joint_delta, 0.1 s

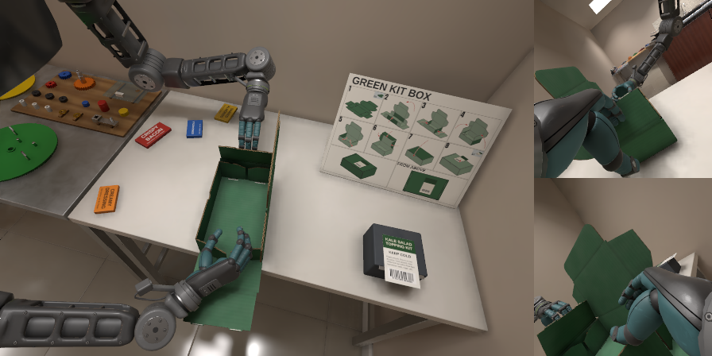R joints 7 22 -24 75 136 -49 -46, 504 -71 889, -9 99 -13, 94 13 32, 38, tips 15 20 124, 21 73 126, 4 74 126, -13 74 122. L joints 7 15 6 98 74 -95 -73, 465 195 916, 5 -37 -93, -13 92 -37, 66, tips 15 -6 125, 21 -87 126, 3 -88 125, -13 -88 122. Torso joints 418. Base. Camera 617 -319 1455, -10 60 -79, 97 24 7

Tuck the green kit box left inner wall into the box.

R497497500494501498498503t497498500i500500500m500499499r499498500 L496500500503499501500501t500500500i500500500m501499500r500500500 B500500500
